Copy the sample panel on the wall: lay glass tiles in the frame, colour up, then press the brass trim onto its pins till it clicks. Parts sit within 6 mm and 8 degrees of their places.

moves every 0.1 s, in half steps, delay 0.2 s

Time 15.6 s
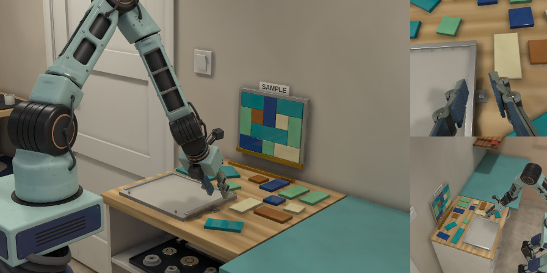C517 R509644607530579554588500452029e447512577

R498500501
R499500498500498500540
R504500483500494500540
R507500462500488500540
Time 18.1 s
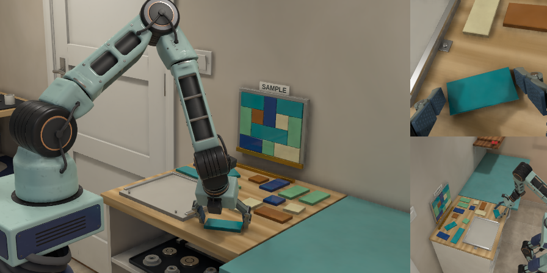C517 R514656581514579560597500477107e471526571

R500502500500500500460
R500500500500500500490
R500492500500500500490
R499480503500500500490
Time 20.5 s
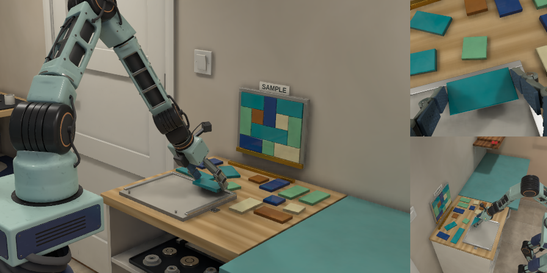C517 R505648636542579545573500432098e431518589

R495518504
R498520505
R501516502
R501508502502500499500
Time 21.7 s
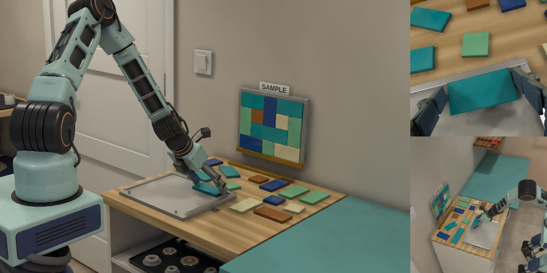C517 R504652637543578546573500432104e430523593

R500496500492500491500
R500490500484500483500
R507492495488500488500
R518498486496500495500
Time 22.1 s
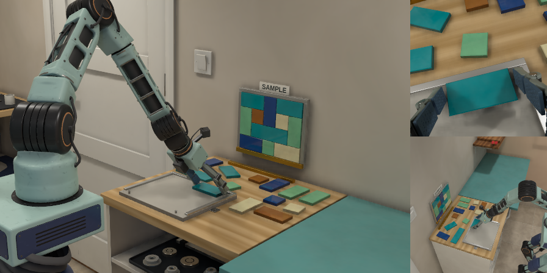C517 R505652637545578544573496432104e427523594

R522500481
R513500485
R506500493
hold
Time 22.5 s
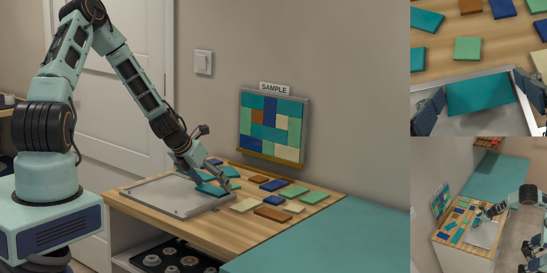C517 R507651635549578540573489432104e424524595

R498498501
R495494504
R495480504
R497468503
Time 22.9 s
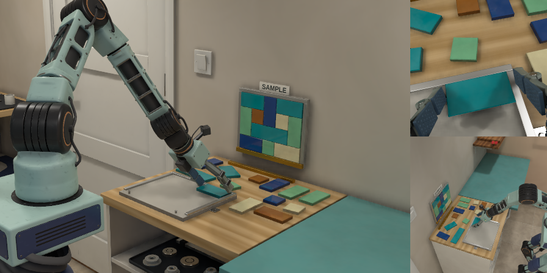C517 R508650634549577540573489432104e424524595

R498476501
R500492500
hold
hold
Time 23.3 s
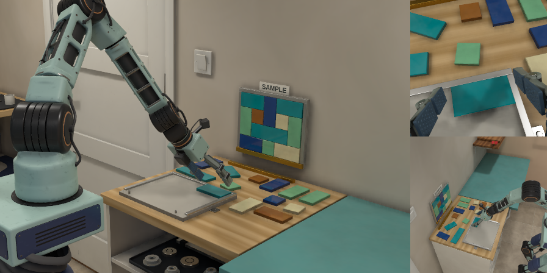C517 R507645635549577540573489432104e424520592

R516500502502500499460
R538498503503500501460
R568496505503502503460
R591494508505502502463
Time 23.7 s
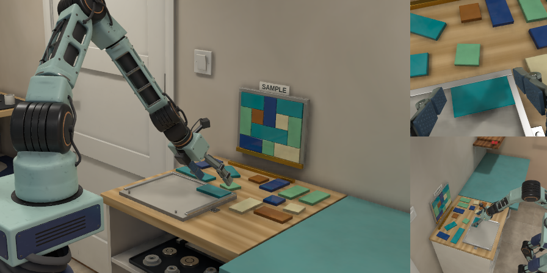C517 R508645635549577540573489432103e425520592

R602494508505500502500
R604494509506502504500
R608492507506502504500
R604494509506500504500e614514437
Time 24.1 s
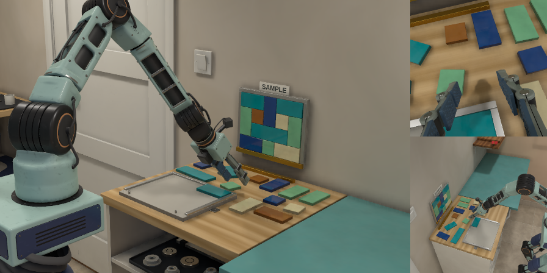C517 R523645637549577541572491431059e442521588

R604498509506500504500e620524425
R597504507506500504500e618534415
R582510508505500502500e616548401
R569512507504500500500e601558403
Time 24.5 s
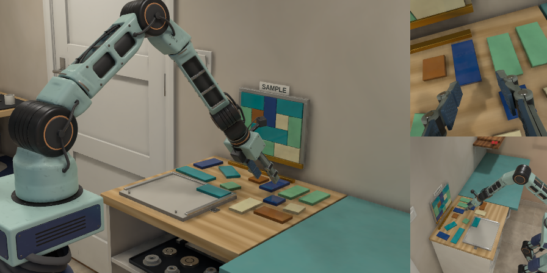C517 R549644639547577544571497430057e467525575

R560510508504502500500e582564418
R546512506
R533512501
R512508503
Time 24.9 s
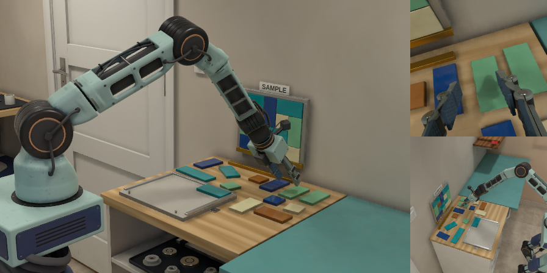C517 R563646640547576545571499429057e489537555

hold
hold
hold
hold
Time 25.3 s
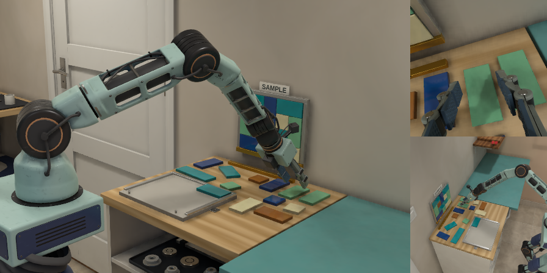C517 R569648640546576546570500429057e493542551

hold
R499500503
hold
hold
hold
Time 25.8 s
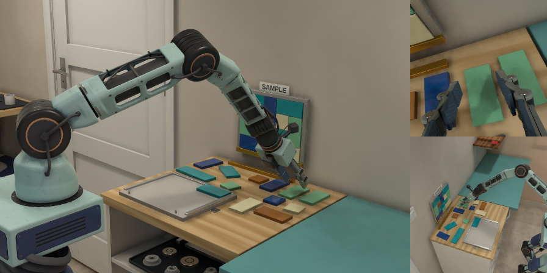C517 R569648641546576546570500429057e493542552

R498516501
R498530501
R498532501
R500522500
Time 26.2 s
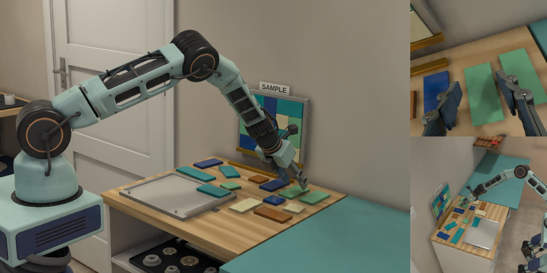C517 R569649641546576546570500429057e493542553

R500512500
hold
hold
hold
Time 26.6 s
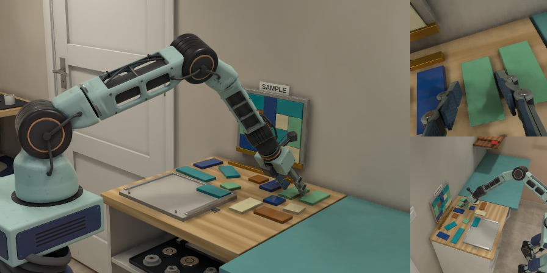C517 R569655641546576546571500429057e492545556

hold
hold
R502500499
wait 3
R500500500500500500460
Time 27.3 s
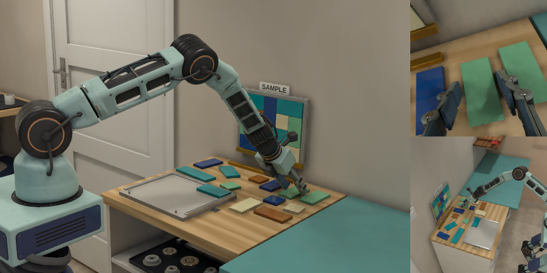C517 R569654641546576546571500429057e493545556

R500500500500500500460
R500500500500500500460
R500500500500500500460
R500500500502500499490
R500500500502500499490
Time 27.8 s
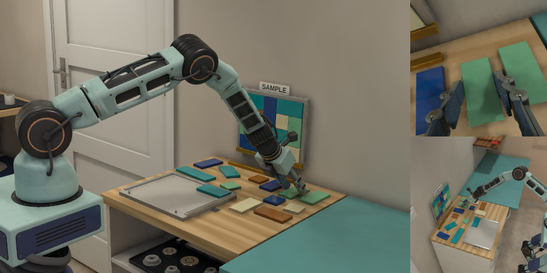C517 R569654641546576546571500429048e493545556

R500498500500500500490
R498488501
R496474500
R484454494
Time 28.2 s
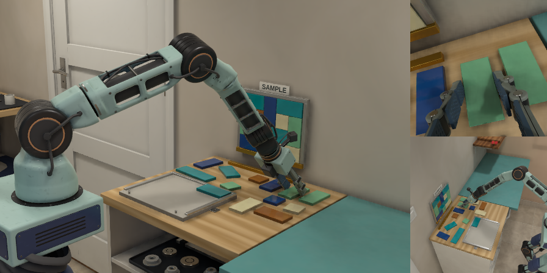C517 R569654641547575546571500429048e492544557

R471444489
R463460490
R458492490498500501500
R462504488499500503500e437466569
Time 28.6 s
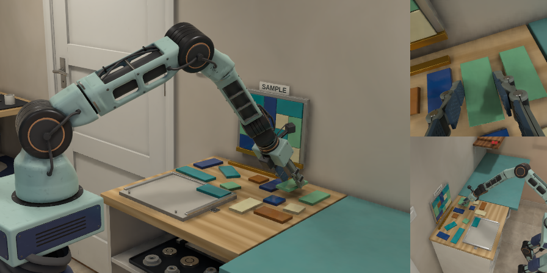C517 R566646639547575547571500429048e489536555

R464496487
R464494487
R457496486
R429500479500498500500
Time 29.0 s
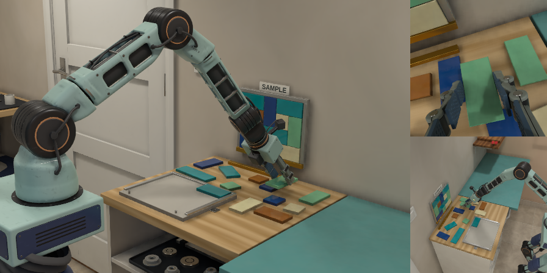C517 R557644637546576547571501430048e476528567

R404498470
R396496467
R393498466497500499500
R391500467498498501500
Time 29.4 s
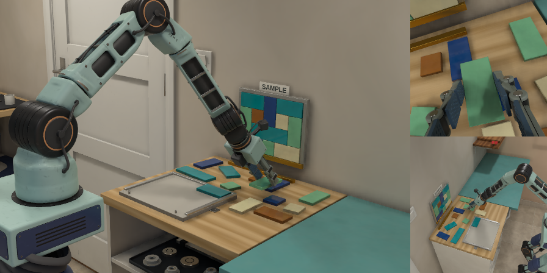C517 R543643633545575548572501430048e461522577

R392500469
R397504469498498501500
R397508469
R405512472500498500500
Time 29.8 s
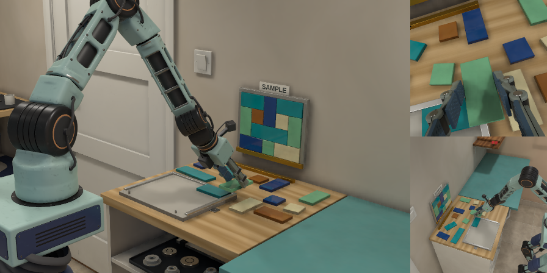C517 R520642625545575548572501431048e444515581

R417516475
R442516482
R464512487
R482506495
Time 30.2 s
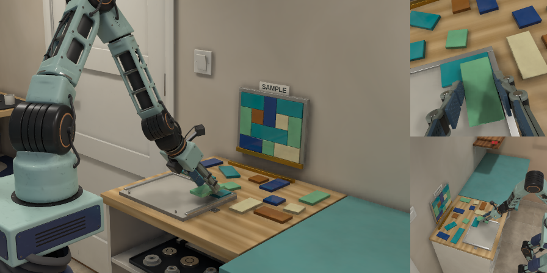C517 R500645619545575549573500432048e430513584

R496502500
hold
hold
R498510501500498500500
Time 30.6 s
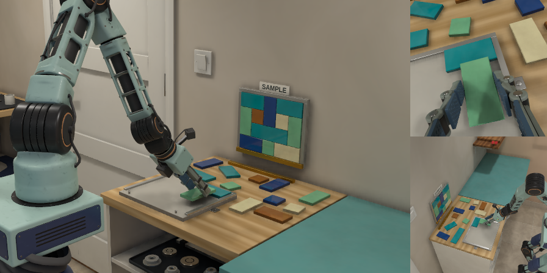C517 R495646617545575548573500432048e427514586

R498522501
R501524502
R503516501498500501500
R503508503
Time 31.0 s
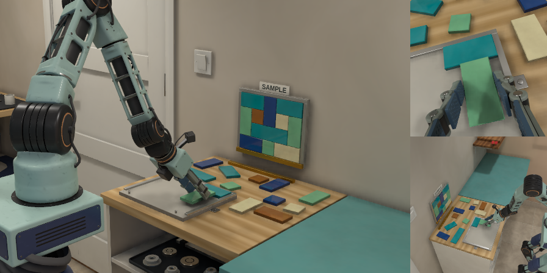C517 R495649618544575549574500432048e428516588

R504504505
hold
R500500500
hold
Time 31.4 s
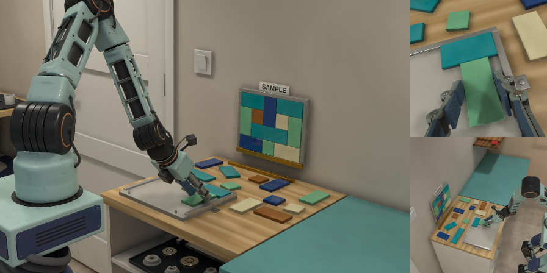C517 R496651618544576548574500432048e429518589

hold
R500500500500500500510
R500500500500500500506
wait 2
R500500500496500495500
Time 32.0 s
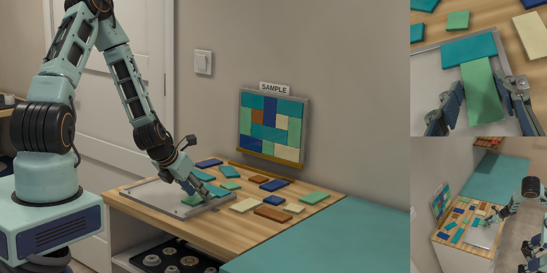C517 R496651618544576548574500432055e429518589

R498496501488500488500
R497492503481500482500
R495492504480500480500
R502494499486500484500e433524521
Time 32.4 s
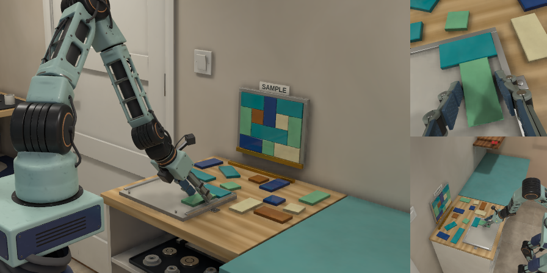C517 R496651618547576545574494433054e424519591

R513496490494500492500
R519500483
R519500483
R509500490
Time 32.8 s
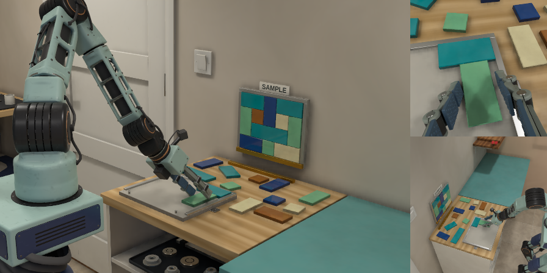C517 R496649618555574538573480434054e413522594

hold
hold
hold
R500500500500500500503
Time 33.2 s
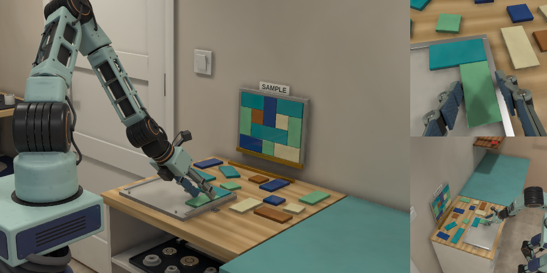C517 R498649616555574538573480434055e415522594

R497496503
R497488503
R505478502
R533472496502498504500
R563472494502496505500
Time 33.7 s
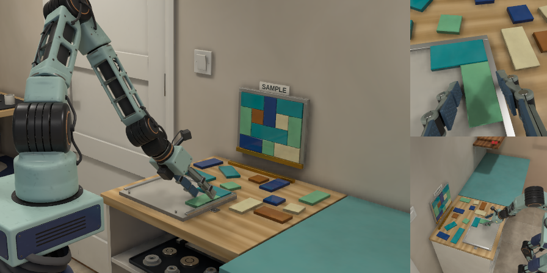C517 R498649616555574538573480434058e415521593

R587482490505496507500
R598494490508494508500
R604498487508494508500
R607500486506494508500
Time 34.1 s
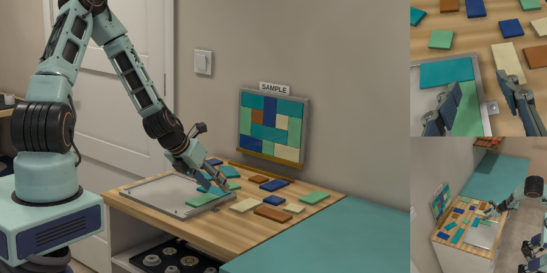C517 R510643615552575541574484435058e428515587

R604500487506492508500
R607500486506494508500
R603502485506494508500
R597508488505494507500
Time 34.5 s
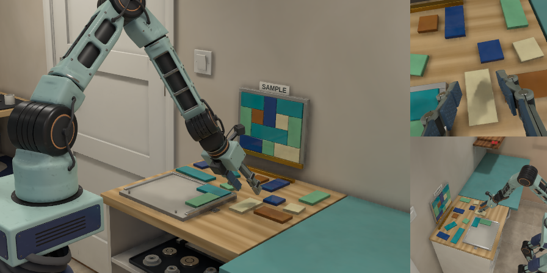C517 R533643613545576546578491438058e453517579

R591516488504496505500
R581524491504496505500
R559522494
R535516495503498501500
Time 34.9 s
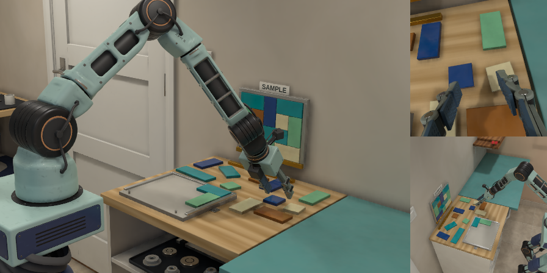C517 R555645610539577551581498441058e470525571

R515506500
hold
hold
hold
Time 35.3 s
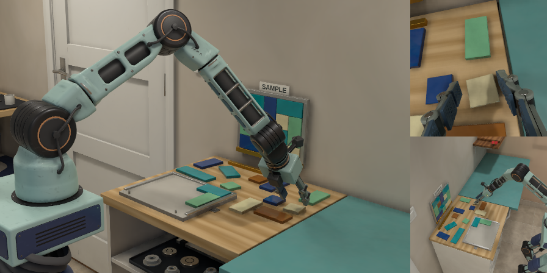C517 R564649609536577553582501443058e478532569

R501514502499502498500
R503526503
R501530502
R502522499
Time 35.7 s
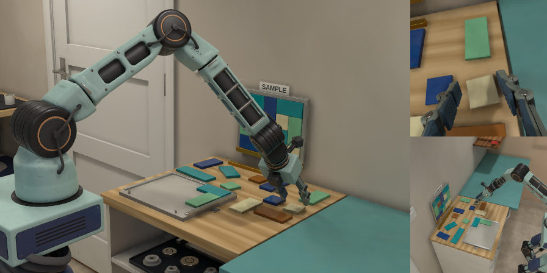C517 R564649609537576553582500442058e478532570

hold
R500504500
hold
R500500500
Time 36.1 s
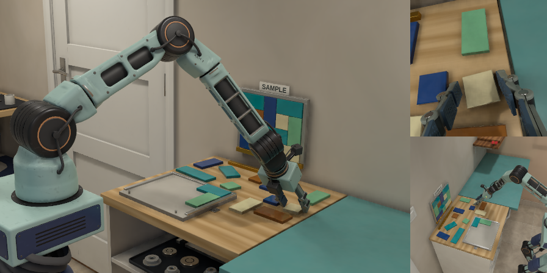C517 R565654609538577552581500442058e479536571

R500500500500500500460
R500500500500500500460
R500500500500500500460
R502500499500500500460
R500500500500500500490
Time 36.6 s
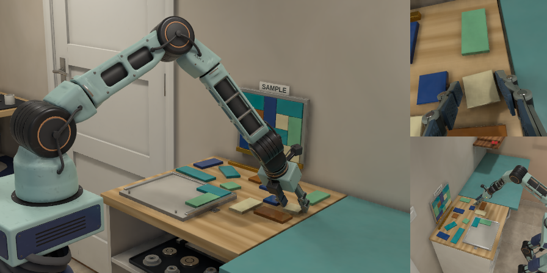C517 R564654609538576552581500442051e479536571

R500500500500500500490
R500498500500500500490
R500488500
R496474502
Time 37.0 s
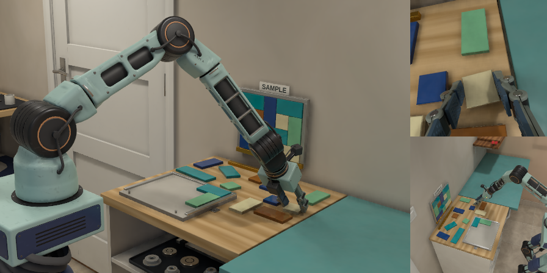C517 R565654609538576552581500442048e479536571

R483454505
R465446509500502500500
R435458520500504500500
R408482530500504500500
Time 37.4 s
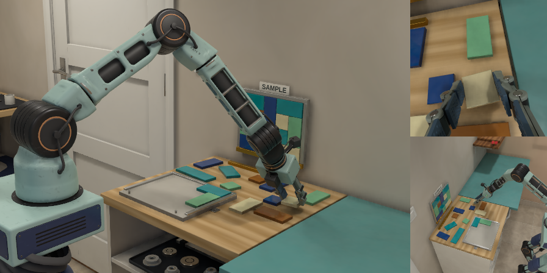C517 R562647610538576552581499442048e477531570

R395496535500506500500e433462527
R393500534e429468531
R394500532499504503500
R396500531499506503500
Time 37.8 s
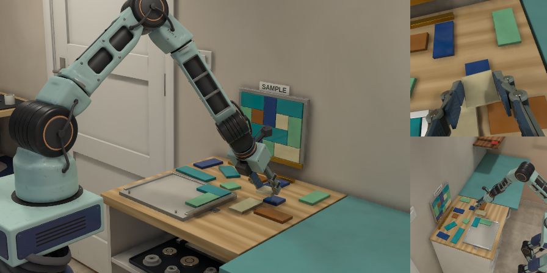C517 R543643616541576551579499438048e464520573

R394498532500506500500
R393498534500504500500
R398502532500506500500
R402504530
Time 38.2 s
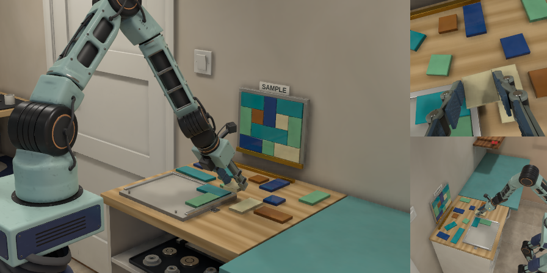C517 R519643622542576549576500435048e447515580

R405510529500504500500
R414514527500504500500
R435516520
R460512513500502500500
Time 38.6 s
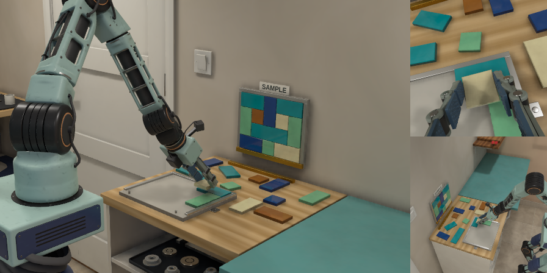C517 R500644628544576548574500433048e428513585

R483506505
hold
hold
R500500500
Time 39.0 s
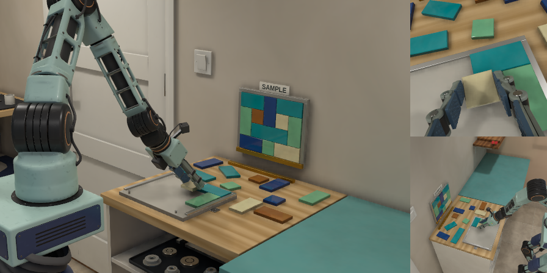C517 R490646631545576547573499432048e419516589

R498502501
R497510499499500503500
R497520499
R500522500
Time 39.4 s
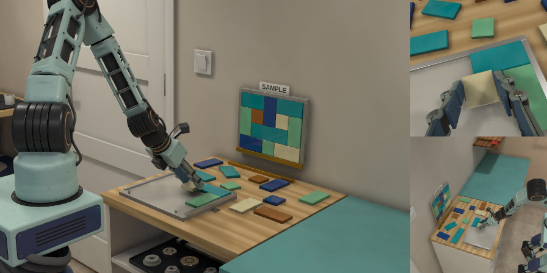C517 R490647631544576547573500432048e419516589

R503516501
R503510503
R504504505
hold
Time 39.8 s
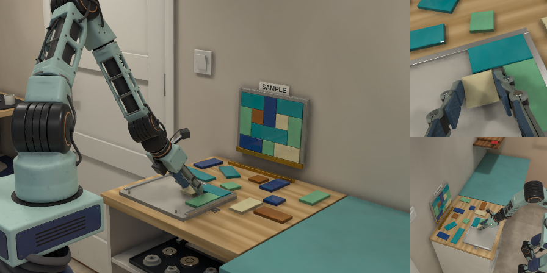C517 R490651631544577547573500432048e420519591

hold
R500500500500500500510
R500500500500500500506
hold
